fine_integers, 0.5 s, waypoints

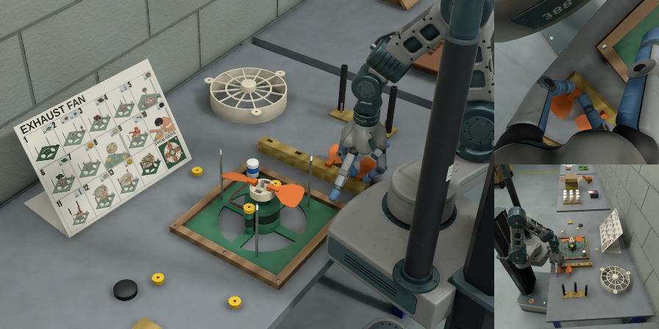R 273 -63 852, 0 0 -100, 98 20 0, 15, tips 0 -17 157, 124 0 138, 0 17 157, -124 0 138. Base. Camera -609 1089 2024, 58 -52 -63, -67 -74 0
27312,-6300,85155,19882,24302,-24,1544,0,-1699,15726,12440,0,13777,0,1745,15722,-12382,0,13833,0,0,0

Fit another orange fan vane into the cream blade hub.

27412,-6285,85255,19862,24313,-4,0,0,-1010,15428,11932,0,14235,0,707,15236,-11882,0,14283,-1,1,-1
